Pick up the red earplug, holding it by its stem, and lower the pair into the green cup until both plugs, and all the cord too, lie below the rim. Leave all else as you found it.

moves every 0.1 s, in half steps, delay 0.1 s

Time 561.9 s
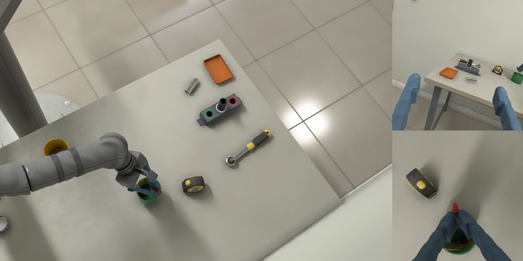C566 R511850346545588483465500406003e406774328 L500834533570507429430489430124e371834580

R484546513508500523500
R492540507506500519500
R497532499507500517500
R501520497
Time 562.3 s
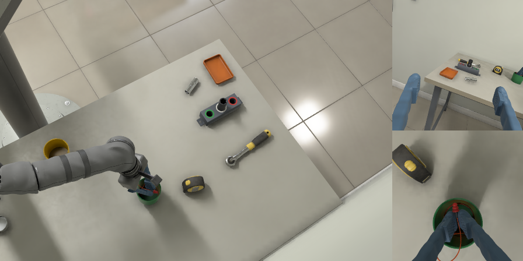C566 R507859349532594488465500406003e410776331 L500834533570507429430489430124e371834580

hold
hold
R500500500
hold
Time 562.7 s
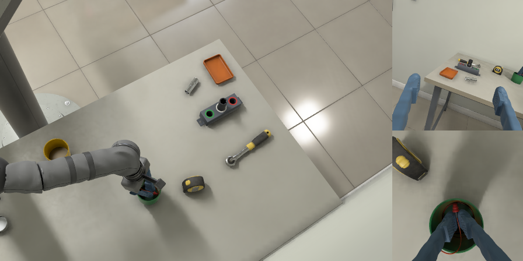C566 R507862348528595490465500406003e412777333 L500834533570507429430489430124e371834580

hold
hold
hold
R500500500500500500510
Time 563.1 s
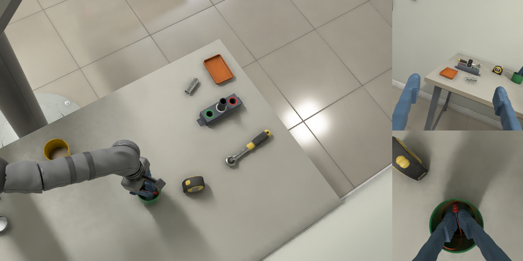C566 R507862348528595490465500406003e412777333 L500834533570507429430489430124e371834580

R500500500500500500507
hold
hold
hold
hold
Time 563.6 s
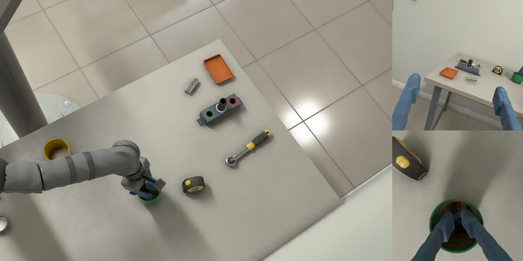C566 R507862348528595490465500406013e412777333 L500834533570507429430489430124e371834580

hold
hold
hold
hold
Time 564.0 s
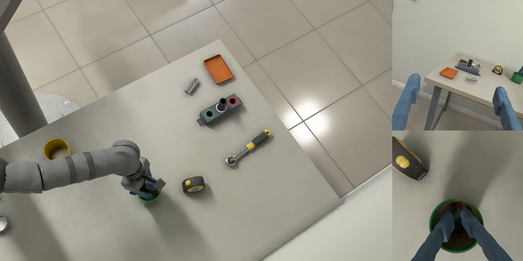C566 R507862348528595490465500406013e412777333 L500834533570507429430489430124e371834580

hold
R498494501
R497486502
R492472502
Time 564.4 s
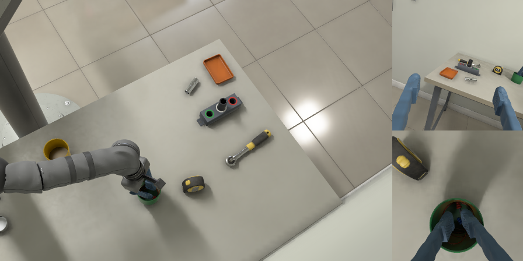C566 R507861348528595490465500406013e412777333 L500834533570507429430489430124e371834580

R490458503
R482442505
R477428508
R470416512
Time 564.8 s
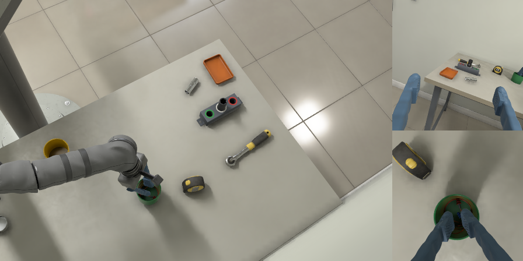C566 R505853349528595490465500406013e410773331 L500834533570507429430489430124e371834580

R464410513
R457410517
R452416517
R459434516
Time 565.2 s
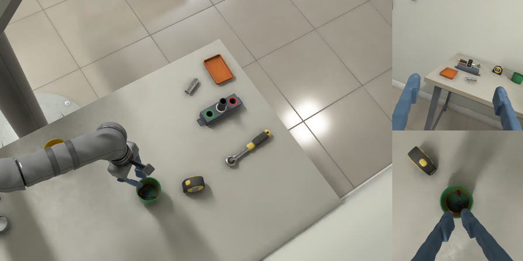C566 R498837352529595490465500406013e404765327 L500834533570507429430489430124e371834580

R470456512
R483478507
hold
hold
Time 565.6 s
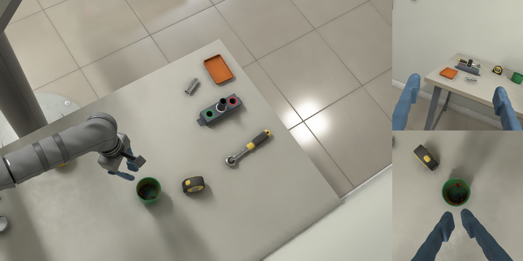C566 R493830354528595490465500406013e400761325 L500834533570507429430489430124e371834580

hold
hold
hold
hold
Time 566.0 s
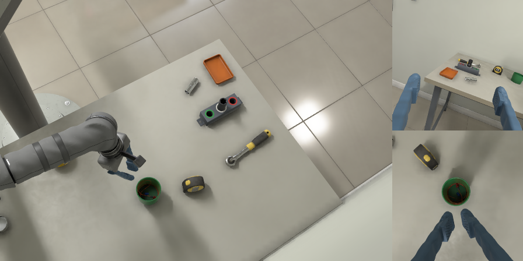C566 R493830354528595490465500406013e400760325 L500834533570507429430489430124e371834580

hold
hold
hold
hold
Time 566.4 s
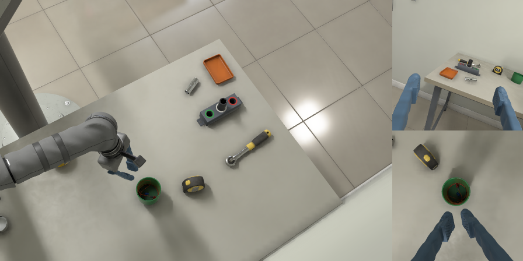C566 R493830354528595490465500406013e400760325 L500834533570507429430489430124e371834580

done
